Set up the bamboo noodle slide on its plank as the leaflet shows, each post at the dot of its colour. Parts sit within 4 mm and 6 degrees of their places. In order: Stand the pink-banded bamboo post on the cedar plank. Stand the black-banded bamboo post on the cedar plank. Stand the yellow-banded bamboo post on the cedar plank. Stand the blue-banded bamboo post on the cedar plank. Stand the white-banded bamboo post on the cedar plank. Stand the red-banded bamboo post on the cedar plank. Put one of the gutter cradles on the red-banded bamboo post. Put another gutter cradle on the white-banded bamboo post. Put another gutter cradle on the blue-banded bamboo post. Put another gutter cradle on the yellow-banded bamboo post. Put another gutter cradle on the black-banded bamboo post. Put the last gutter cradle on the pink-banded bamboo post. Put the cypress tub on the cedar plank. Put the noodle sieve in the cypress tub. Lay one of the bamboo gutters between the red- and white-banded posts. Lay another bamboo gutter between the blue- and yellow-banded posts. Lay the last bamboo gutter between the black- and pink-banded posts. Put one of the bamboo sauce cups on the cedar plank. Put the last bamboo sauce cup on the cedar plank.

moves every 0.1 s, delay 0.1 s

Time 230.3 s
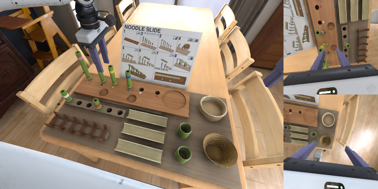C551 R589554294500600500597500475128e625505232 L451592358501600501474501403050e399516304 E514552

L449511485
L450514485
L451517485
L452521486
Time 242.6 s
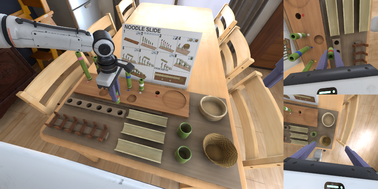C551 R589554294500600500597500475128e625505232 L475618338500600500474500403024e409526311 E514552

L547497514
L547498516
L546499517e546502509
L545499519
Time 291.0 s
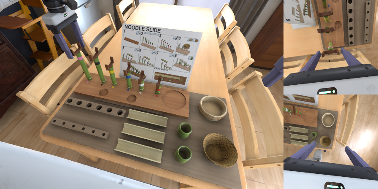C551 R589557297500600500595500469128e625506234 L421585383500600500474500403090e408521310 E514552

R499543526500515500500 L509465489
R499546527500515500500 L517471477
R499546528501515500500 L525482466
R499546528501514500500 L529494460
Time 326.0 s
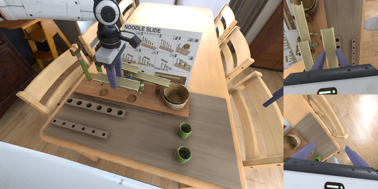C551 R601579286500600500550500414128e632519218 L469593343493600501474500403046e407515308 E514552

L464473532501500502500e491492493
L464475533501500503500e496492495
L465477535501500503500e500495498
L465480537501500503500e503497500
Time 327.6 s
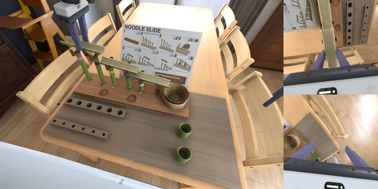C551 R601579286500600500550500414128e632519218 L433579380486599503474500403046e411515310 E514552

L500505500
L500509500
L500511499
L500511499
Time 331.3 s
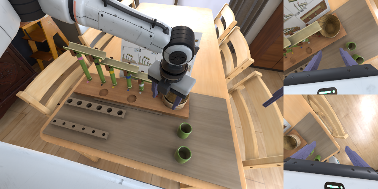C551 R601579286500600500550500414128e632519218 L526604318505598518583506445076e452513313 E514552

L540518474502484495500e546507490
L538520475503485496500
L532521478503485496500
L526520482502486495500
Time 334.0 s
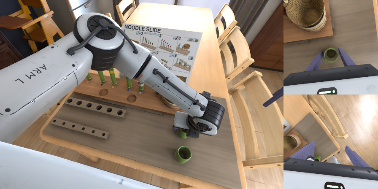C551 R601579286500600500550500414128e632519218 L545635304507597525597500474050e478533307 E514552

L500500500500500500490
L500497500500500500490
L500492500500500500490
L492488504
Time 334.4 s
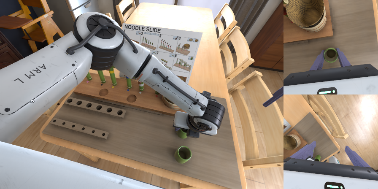C551 R601579286500600500550500414128e632519218 L545633304507597525597500474050e477532307 E514552

L479487512
L467487520
L458489524e459484515
L454492526e455484513
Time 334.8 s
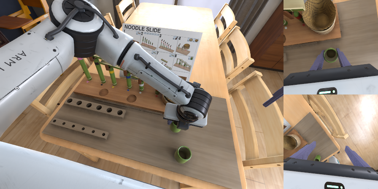C551 R601579286500600500550500414128e632519218 L532628312507596525597500474050e464526313 E514552

L454493527e454488510
L453494527e453490507
L454495526e455488503
L453495526
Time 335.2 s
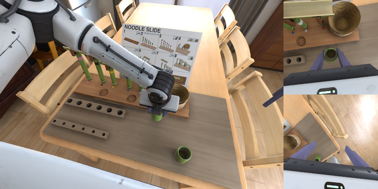C551 R601579286500600500550500414128e632519218 L511625324507596525597499474050e443521316 E514552

L453496526
L454496527
L454496527e451504492
L454496526e452506489
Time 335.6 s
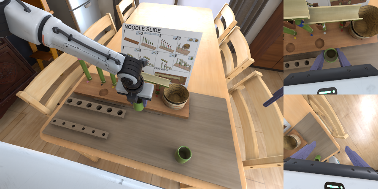C551 R601579286500600500550500414128e632519218 L491623336507597525597500474050e421520314 E514552

L453497526e453510486
L453497527e457511484
L453498527e463506483
L454499527e469503483
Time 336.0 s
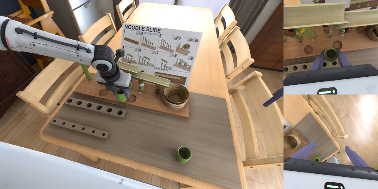C551 R601579286500600500550500414128e632519218 L470622347507597525597500474050e402524307 E514552

L453499527e474503484
L456502525e478508486
L462506522e482512488
L472510515e488512492
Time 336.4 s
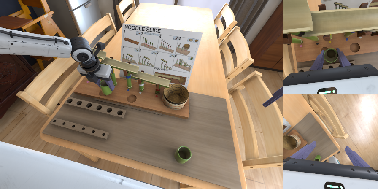C551 R601579286500600500550500414128e632519218 L451623358507597525597500474050e391527300 E514552

L488512507
L498510502
L500506500
hold
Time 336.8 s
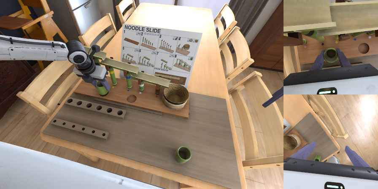C551 R601580286500600500550500414128e632519218 L448628360507597525597500474050e390530300 E514552

hold
hold
L500503500
L499507500
L498508500
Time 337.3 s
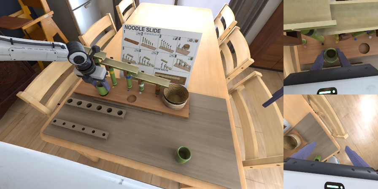C551 R601580286500600500550500414128e632519218 L448629360507597525597500474050e391531300 E514552

L499507500
L500506500
L500505500500500500524
hold
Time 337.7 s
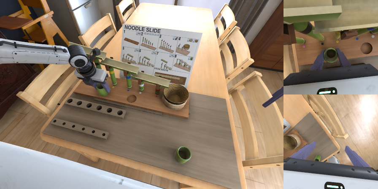C551 R601580286500600500550500414128e632519218 L447632360507597525597500474050e391532301 E514552

L500501500
hold
hold
hold
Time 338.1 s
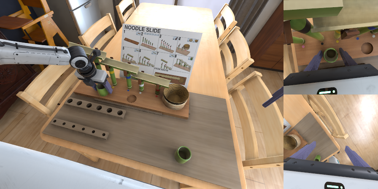C551 R601580286500600500550500414128e632519218 L447632360507597525597500474074e391532301 E514552

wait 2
L500491500
L500481500
L502469498
L504461496e496484495
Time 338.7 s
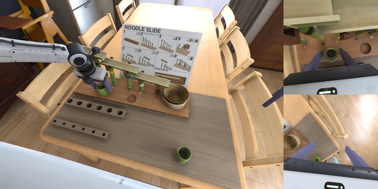C551 R601580286500600500550500414128e632519218 L448626360507597525597500474074e389530299 E514552

L510457492e497481495
L516457486
L523462480
L529469475499500500503
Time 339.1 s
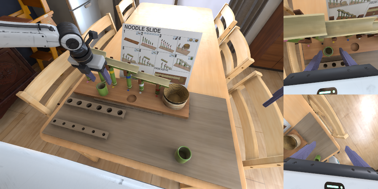C551 R601579286500600500550500414128e632519218 L453607355507596526597500474074e388522297 E514552

L534477472
L536484469e517486510
L538490468e522486513
L538495467e527489515
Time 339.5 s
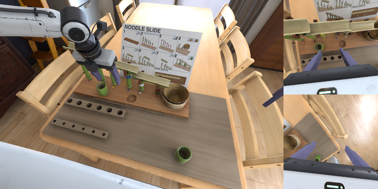C551 R601579286500600500550500414128e632519218 L468598342507596525597500474077e395516301 E514552

L538499467e529490515
L538501467
L539502467
L538505466
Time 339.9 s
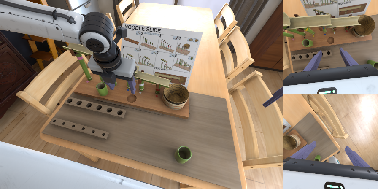C551 R601579286500600500550500414128e632519218 L485597328507597525597500474077e410512308 E514552

L538507466
L538507467e547497511
L538508467e550497508
L538510468
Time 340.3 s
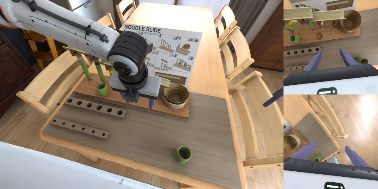C551 R601579286500600500550500414128e632519218 L502600313506597525597500474077e431511313 E514552

L538511468
L537512468
L537512468
L537513468e551508491
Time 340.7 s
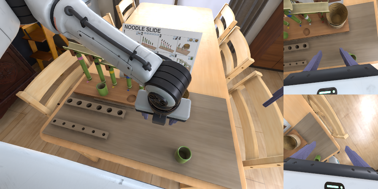C551 R601579286500600500550500414128e632519218 L518605298506597525597500474077e454515314 E514552

L537514468
L536516469
L531517473
L525518478
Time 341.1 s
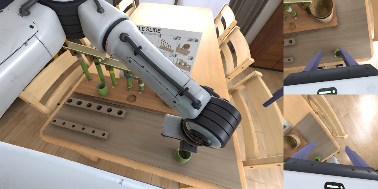C551 R601579286500600500550500414128e632519218 L534612284506597525597500474077e475520307 E514552

L514517488
L504515497
L500509500
hold
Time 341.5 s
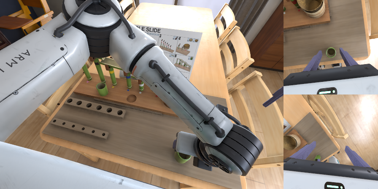C551 R601579286500600500550500414128e632519218 L539619280507597525597500474077e480525305 E514552

hold
hold
L499506501
L499513501
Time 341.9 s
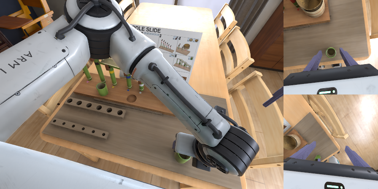C551 R601579286500600500550500414128e632519218 L539620280507597525597500474077e480525306 E514552

L500520500e505508498
L500524499e505518498
L500524500e500526502
L500520501e500523500
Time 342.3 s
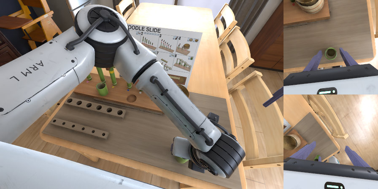C551 R601579286500600500550500414128e632519218 L539629280507597525597500474077e481533305 E514552

L500514500500500500500e498516501
L500511499e499514500
Le498507501
hold
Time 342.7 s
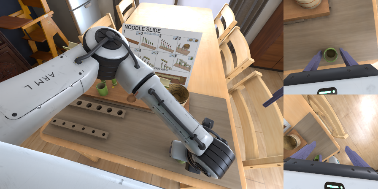C551 R601579286500600500550500414128e632519218 L539634280507597525597500474077e480539305 E514552

L500500500
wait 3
L500500500500500500460
L500500500500500500460
L500500500500500500460
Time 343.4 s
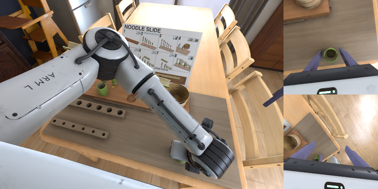C551 R601579286500600500550500414128e632519218 L539634280507597525597500474068e480539305 E514552

L500500500500500500460
L500500500500500500460
L500500500500500500490
L500497500500500500490
L500492500500500500490
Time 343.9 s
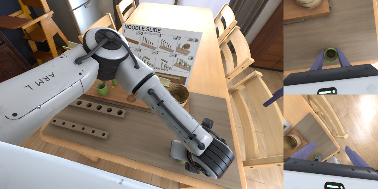C551 R601579286500600500550500414128e632519218 L539634280507597525597500474050e480538305 E514552

L495488507
L486485519
L477486530
L471488538
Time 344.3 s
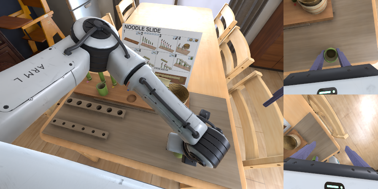C551 R601579286500600500550500414128e632519218 L533628288507597525597500474050e471534310 E514552

L468491541
L467492542e456484512
L468493543
L468494543
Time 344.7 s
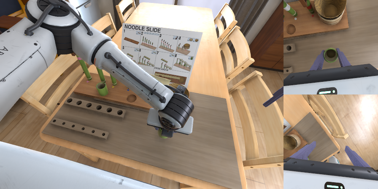C551 R601579286500600500550500414128e632519218 L519624306507597525597499474050e451527316 E514552

L467495542
L467495542
L468495542e463492498
L468496543e466492496
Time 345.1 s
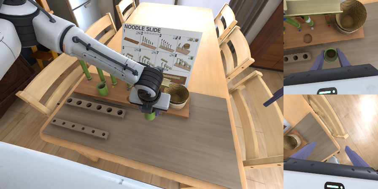C551 R601579286500600500550500414128e632519218 L505622325507597524597500474050e433525317 E514552

L468497544
L467499542
L469501539
L474506534
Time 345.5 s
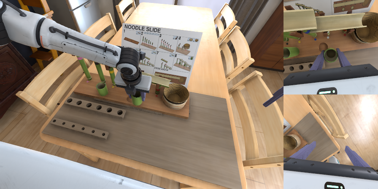C551 R601579286500600500550500414128e632519218 L491622343507597524597499474050e419525314 E514552

L483510524
L493513510e501505501
L498510502
L500505499
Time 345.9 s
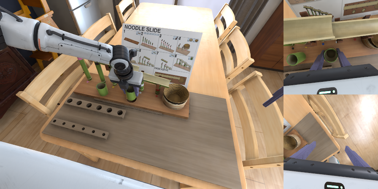C551 R601580286500600500550500414128e632519218 L486627350507597525597500474050e417528314 E514552

hold
hold
hold
L500503500
L500506500
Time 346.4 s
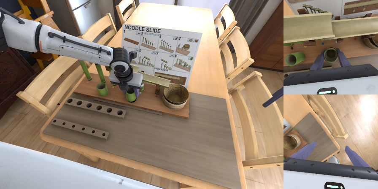C551 R601580286500600500550500414128e632519218 L486628349507597525597500474050e417528314 E514552

L500508499
L500507500
L500506500
L500505500500500500524
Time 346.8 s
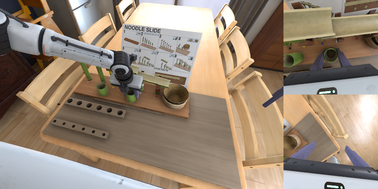C551 R601580286500600500550500414128e632519218 L486631349507597525597500474050e418530314 E514552

hold
hold
hold
hold
